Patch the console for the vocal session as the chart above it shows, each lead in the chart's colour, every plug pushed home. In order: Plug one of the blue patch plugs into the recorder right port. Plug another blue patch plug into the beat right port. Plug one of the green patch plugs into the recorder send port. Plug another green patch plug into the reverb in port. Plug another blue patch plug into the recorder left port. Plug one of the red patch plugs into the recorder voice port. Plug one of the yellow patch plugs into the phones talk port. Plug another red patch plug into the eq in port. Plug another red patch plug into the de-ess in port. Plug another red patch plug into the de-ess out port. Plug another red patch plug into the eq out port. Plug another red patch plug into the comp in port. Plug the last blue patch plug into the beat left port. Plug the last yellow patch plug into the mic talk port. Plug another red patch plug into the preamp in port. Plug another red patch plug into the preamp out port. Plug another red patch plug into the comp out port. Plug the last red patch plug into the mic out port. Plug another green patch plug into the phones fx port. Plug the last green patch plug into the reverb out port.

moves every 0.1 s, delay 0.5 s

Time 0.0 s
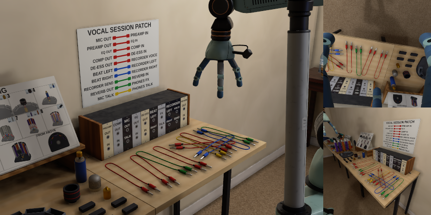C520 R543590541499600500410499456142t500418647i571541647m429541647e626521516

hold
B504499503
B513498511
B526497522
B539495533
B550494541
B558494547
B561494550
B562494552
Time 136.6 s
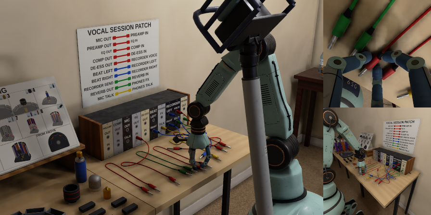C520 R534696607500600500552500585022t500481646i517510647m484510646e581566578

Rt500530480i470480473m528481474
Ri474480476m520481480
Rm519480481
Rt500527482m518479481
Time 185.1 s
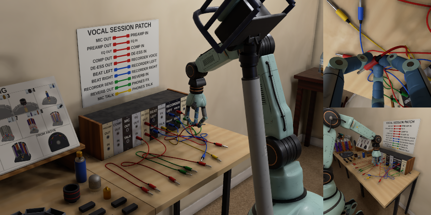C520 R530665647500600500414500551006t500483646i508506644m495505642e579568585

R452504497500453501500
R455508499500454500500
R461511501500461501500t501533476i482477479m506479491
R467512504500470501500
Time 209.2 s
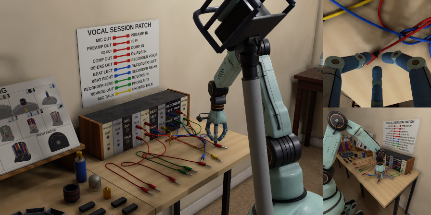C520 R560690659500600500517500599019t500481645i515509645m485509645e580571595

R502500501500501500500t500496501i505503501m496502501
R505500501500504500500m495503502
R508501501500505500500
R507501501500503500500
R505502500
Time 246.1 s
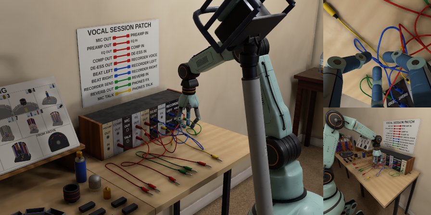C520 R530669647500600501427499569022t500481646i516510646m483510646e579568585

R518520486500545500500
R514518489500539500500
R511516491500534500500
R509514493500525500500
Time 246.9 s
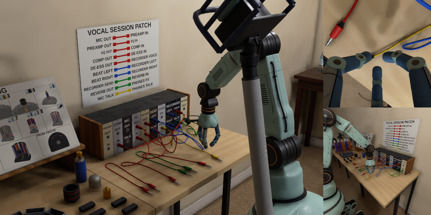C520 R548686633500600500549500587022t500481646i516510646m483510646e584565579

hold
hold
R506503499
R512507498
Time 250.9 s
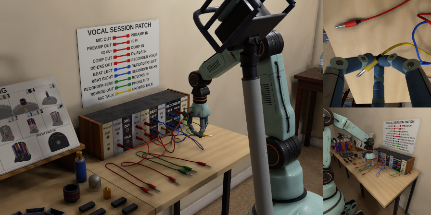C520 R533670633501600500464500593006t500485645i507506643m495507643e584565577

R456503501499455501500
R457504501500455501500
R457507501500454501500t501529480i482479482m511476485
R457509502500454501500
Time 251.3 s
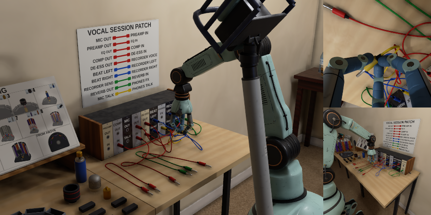C520 R514668634501600500413501549006t500485645i507506643m495506643e575569584

R459511502499455500500
R462514502499457500500t501530479i484479482m511476485
R467516502500462501500
R472516502500469501500t501530479i485479483m510476485
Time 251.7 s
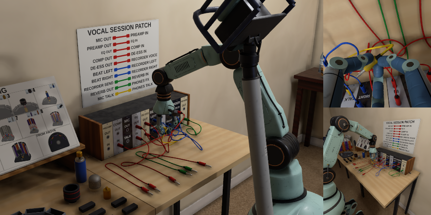C520 R495670634501600500401501483005t500485645i506506643m494506643e563576590

R478516503500478501500
R483517503500486501500
R489515503500494501500
R494513502t501530479i486479484m509476486
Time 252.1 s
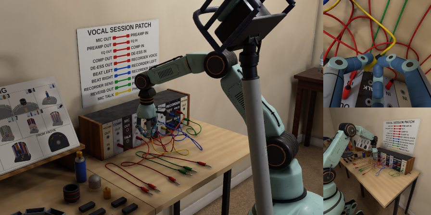C520 R478676635501600500432501427005t500485645i506506643m494506643e550586594

R497509502
R498505501t500528482i475483476m526483475
R499502501
hold
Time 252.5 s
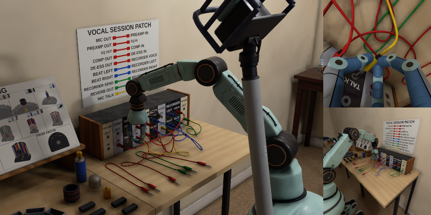C520 R471683637501600500450500413005t500484645i506506643m494505643e543593597

Rt500523487i480486483m520485482
Rt500520490i484487487m517487486
hold
R498501501i483487486
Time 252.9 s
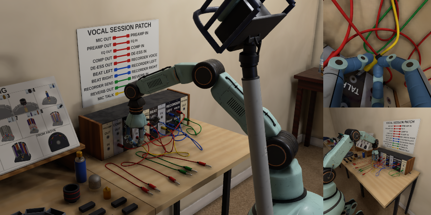C520 R470686637500600500450500413005t500485645i506506643m495506643e542595598

R496502503
R496502504
R496501504499500499500
R496500504
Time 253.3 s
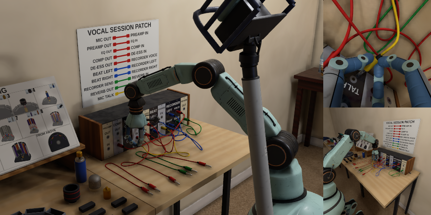C520 R470686637500600500450500413006t500485646i506507643m495507643e542595598

R496500504500500500500
R496501504502500502500
R496500503505500505500
R497500502
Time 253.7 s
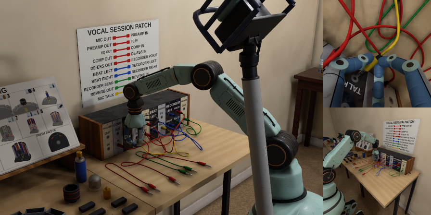C520 R468686639501600500450500413006t500485646i506507643m495507643e540597599

R499500501502500502500
R500500501t500521488
hold
hold
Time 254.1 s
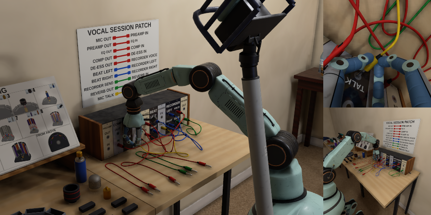C520 R466686640498600503450501413006t500485646i506507643m495507643e540597599

R498499501504500504500
R497498502508500508500t500521489
R497498503509500510500t500522488i481486485m518485485
R496499504509500510500t500518491i485488489m515488488
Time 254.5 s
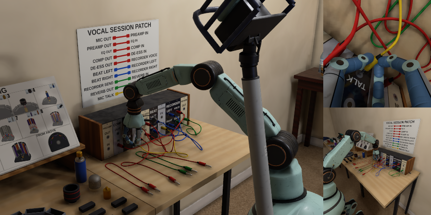C520 R466686641496600504450502413006t500485646i506507643m495507643e541596598

R496499503506500507500t500506497i495496496m505495496
Rt500498500i501500500m499500500
Rt500496500i502501500m497501500
hold
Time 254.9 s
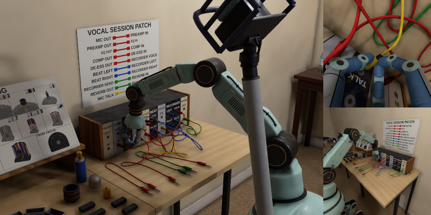C520 R465686641487598513450505414006t500486646i506507643m495507643e544591596

hold
R501501501501500501500
R502503500505499504500
R503504499509499509500
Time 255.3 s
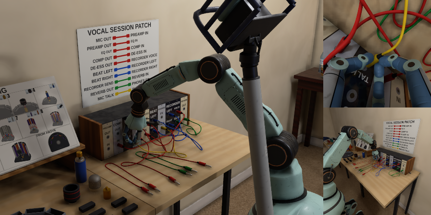C520 R464686642481596518449506414009t500484646i508508644m494508644e546589594

R503503498510500511500
R503503497509500510500
R502502498505499506500t500501500i500498500
hold
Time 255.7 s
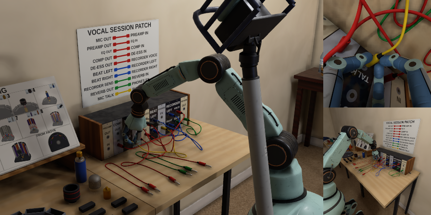C520 R464686642479595521450508414012t500482646i509509644m492508644e547588594

Rt500502500
Rt500499501i503497503m498497503
hold
Ri504498502
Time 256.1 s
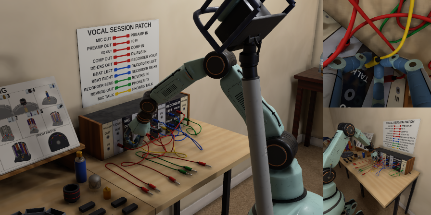C520 R465687642466588532449511415012t500482646i508509643m492509644e552583591

R500501500t500507497i496495497m505496497
Rt500520491i481488487m519488486
Rt500529483i470482474m530482473
R500500500t500530481i470481472m530480471
R499500500i472481473
R498500501m528481473
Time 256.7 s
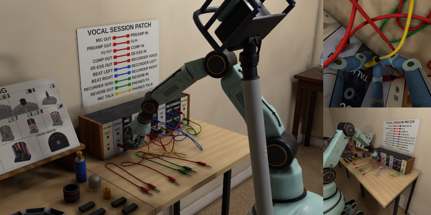C520 R465687642466588532449511415013t500481647i511508646m490507647e552583591

R497500502t500526484i475483478m525482477
R496500503t500529482i472481474m528481474
R493500506
R491500508m528480473
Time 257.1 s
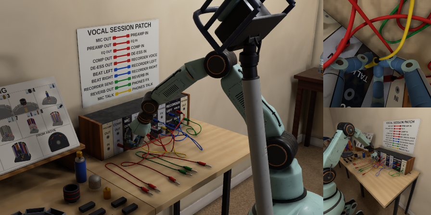C520 R465687642466588532449511415006t500484646i506506644m494506644e552583591

R489500510
R488500510
hold
hold
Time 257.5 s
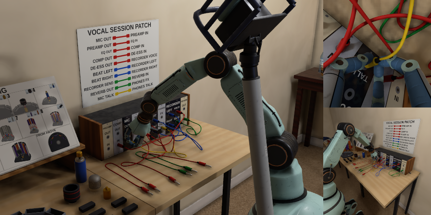C520 R465687642466588532449511415006t500484646i506507644m495507644e551584591

hold
R497500502
R499500500t500528482i472481474m527481474
R500500500t500521488i479485483m519485483
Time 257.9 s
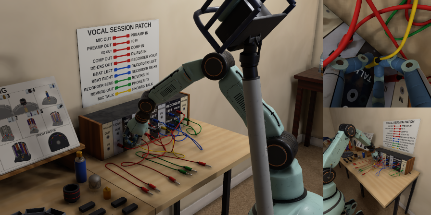C520 R463687644467589532449512415006t500485646i507507644m496507644e549585592

Rt500507496i496495496m503495496
Rt500497500i509502502m490502502
Rt500496501i511503503m488503503
Rt500496501i512503503m487503503
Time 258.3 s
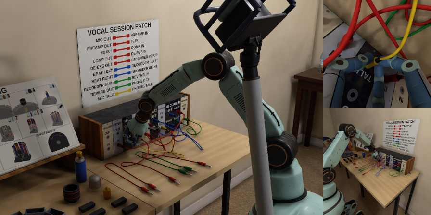C520 R463687644466588532448511415006t500485646i506507644m495507644e550585592

Ri509502502m492502502
Rt500499500i503501500m498500500
hold
Rt500501500i499499500m501500500
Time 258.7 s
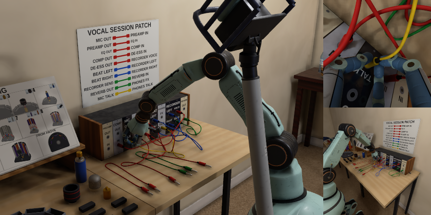C520 R463687644466588532449511415015t500482646i512509645m488508645e550585592

hold
R500499500
R500498499499500499500
R500496497497500497500
R501493494495500494500i499500500
R502490491493501492500
R502487486490505492500
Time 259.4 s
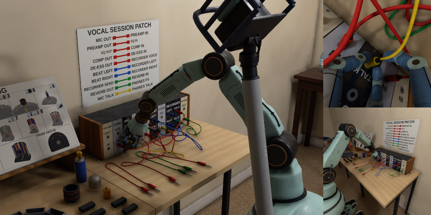C520 R463687644466588532449511415023t500481647i517510647m483510646e550585592

R502485481488510493500
R502485476487519494500
R503485471486528494500
R503486465486538494500
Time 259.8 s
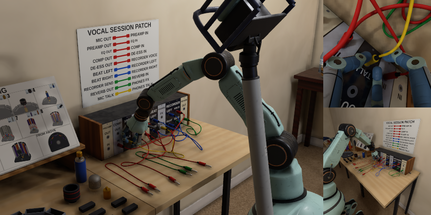C520 R463685642471592528449510414023t500481647i517510647m483510646e549585592

R503488462487545494500
R503491459490547495500
R504493458493547496500
R504495458496548498500
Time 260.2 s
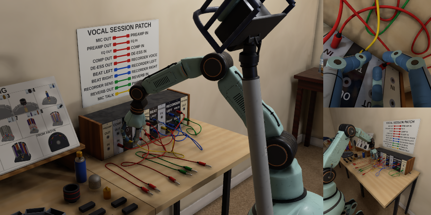C520 R464679633485598515433501426023t500481647i517510647m483510646e548586590

R504497458498548499500
R505500458499548500500
R505502458500547501500
R506505457500548501500
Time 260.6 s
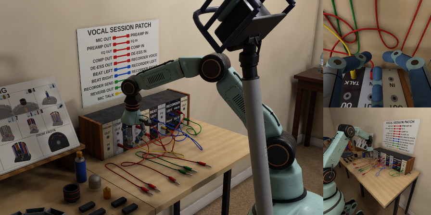C520 R466674615498600503402498483023t500481647i517510647m483510646e546585586

R506507458499548500500
R507511460499548500500
R507514462500547500500
R508517466500547500500
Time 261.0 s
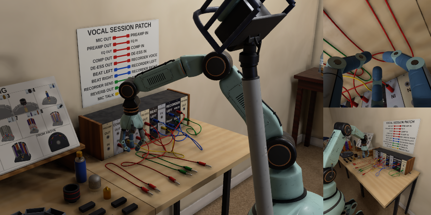C520 R468673597500600501415499552023t500481647i517510647m483510646e549581579

R509519471500547501500
R508519477500544501500
R507518483499538501500
R506516488499529500500
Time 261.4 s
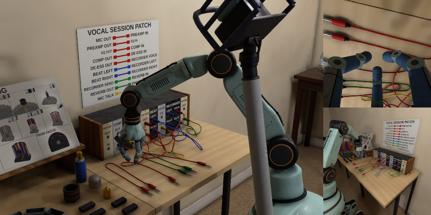C520 R471677578500600501471499596023t500481647i517510647m483510646e550579574

R506513492500521500500
R504510495500511500500
R502506497500504500500
hold
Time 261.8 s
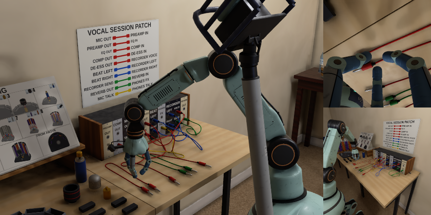C520 R474685567500600501536499593023t500481647i517510647m483510646e549579571

hold
hold
R508504499499499500500
R514508498499498500500
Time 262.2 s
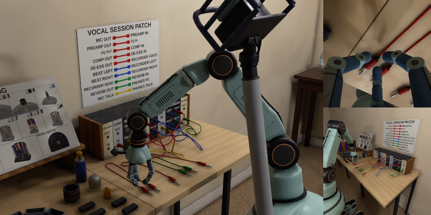C520 R476690563500600500559500581023t500481647i517510647m483510646e548579570

R512509497
R506510497
R502509498
R501506500
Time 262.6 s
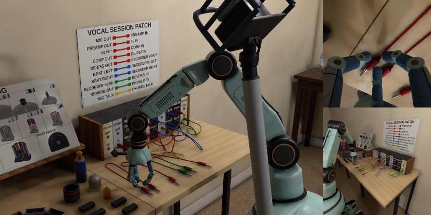C520 R478691563500600500559500581023t500481647i517510647m483510646e549579570

R500503500
hold
Rt500505500i496497500m504497500
hold
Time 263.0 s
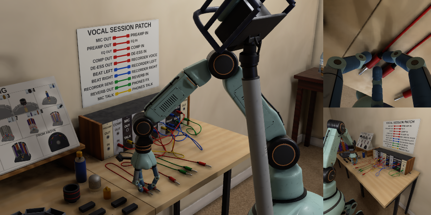C520 R481695562500600500558500581023t500481647i517510647m483510646e549579570

Rt500505500i496497500m504497500
Rt500506498i494496497m506496497
Rt500517491i480488487m520488487
Rt500527483i470482475m530482475
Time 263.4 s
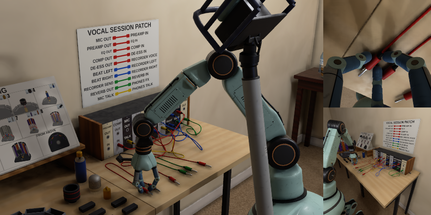C520 R481696562500600500558500581021t500481647i516510647m484510647e549579570

Rt500530479i470480472m528481474
Rt500527482i478482480m519482482
Rt500520488i486485488m515486487
hold
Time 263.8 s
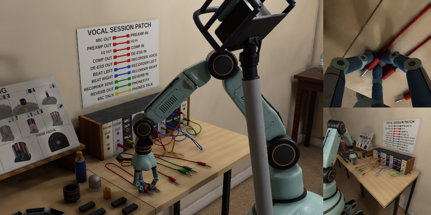C520 R481696562500600499558501581011t500484647i511508646m490507645e549579570

Ri486484488
Ri487484488
R500499500
R500497500
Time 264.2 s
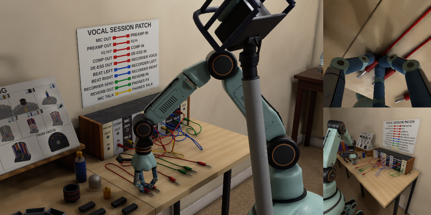C520 R481696562500600500558500581006t500486645i506507643m495508642e549579570

R500493500
R500489500500499500500i488483489m515485487
R499484501500494500500
R498480502500487500500
